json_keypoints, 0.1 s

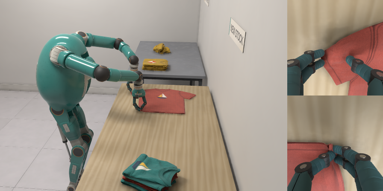R 516 -159 17, 7 0 -100, -100 0 -7, 0, tips 0 -8 145, 12 3 147, -12 4 146. L 448 154 32, 2 1 -100, 100 0 2, 42, tips 0 30 145, 12 -29 147, -12 -29 147. Base. Camera 684 -2121 945, -7 92 -39, 100 8 1
{"right": {"points": [507.2, -158.6, 137.0, 525.9, -159.0, 18.0, 505.9, -159.0, 16.6], "thumb": [0.0, -7.9, 145.5], "index": [11.5, 3.2, 146.9], "middle": [-11.5, 4.0, 146.4]}, "left": {"points": [445.5, 152.7, 152.3, 478.6, 154.0, 32.8, 416.8, 154.0, 31.7], "thumb": [0.0, 30.0, 145.5], "index": [11.5, -28.9, 146.5], "middle": [-11.5, -28.8, 146.8]}, "base": [0.0, 0.0, 0.000]}

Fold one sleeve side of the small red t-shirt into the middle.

{"right": {"points": [506.8, -158.6, 133.0, 524.7, -159.1, 13.9, 504.7, -159.1, 12.6], "thumb": [0.0, 15.0, 132.2], "index": [11.5, -14.6, 137.2], "middle": [-11.5, -12.8, 137.7]}, "left": {"points": [448.2, 152.7, 152.2, 480.4, 154.0, 32.5, 418.3, 154.0, 31.9], "thumb": [0.0, 29.3, 145.4], "index": [11.5, -29.5, 146.8], "middle": [-11.5, -29.2, 146.8]}, "base": [0.1, -0.2, 0.000]}
